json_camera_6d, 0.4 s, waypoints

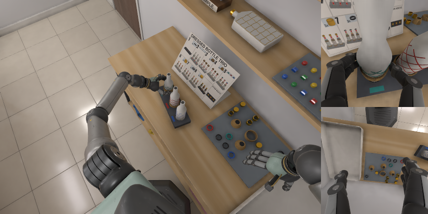R 384 234 683, 3 43 90, -71 -63 32, 126, tips 0 -75 145, 23 74 147, 0 74 147, -23 74 147. L 47 -132 1237, 82 8 57, 17 91 -37, 64, tips 0 41 145, 23 -35 147, 0 -40 147, -23 -96 135. Base. Camera 1155, -3 -43 -90
{"right": {"position": [0.384, 0.234, 0.683], "rotation": [-0.703, 0.649, -0.292, -0.711, -0.626, 0.321], "gripper": 0.126, "thumb": [0.000, -0.075, 0.145], "index": [0.023, 0.074, 0.147], "middle": [0.000, 0.074, 0.147], "ring": [-0.023, 0.074, 0.147]}, "left": {"position": [0.047, -0.132, 1.237], "rotation": [0.549, -0.401, -0.733, 0.167, 0.912, -0.374], "gripper": 0.064, "thumb": [0.000, 0.041, 0.145], "index": [0.023, -0.035, 0.147], "middle": [0.000, -0.040, 0.147], "ring": [-0.023, -0.096, 0.135]}, "base": [0.000, 0.000, 0.000]}

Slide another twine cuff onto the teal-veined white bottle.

{"right": {"position": [0.384, 0.234, 0.682], "rotation": [-0.703, 0.648, -0.293, -0.711, -0.626, 0.321], "gripper": 0.126, "thumb": [0.000, -0.075, 0.145], "index": [0.023, 0.074, 0.147], "middle": [0.000, 0.074, 0.147], "ring": [-0.023, 0.074, 0.147]}, "left": {"position": [0.049, -0.123, 1.256], "rotation": [0.550, -0.401, -0.732, 0.169, 0.912, -0.373], "gripper": 0.048, "thumb": [0.000, 0.035, 0.144], "index": [0.023, -0.033, 0.146], "middle": [0.000, -0.033, 0.146], "ring": [-0.023, -0.095, 0.135]}, "base": [0.000, 0.000, 0.000]}
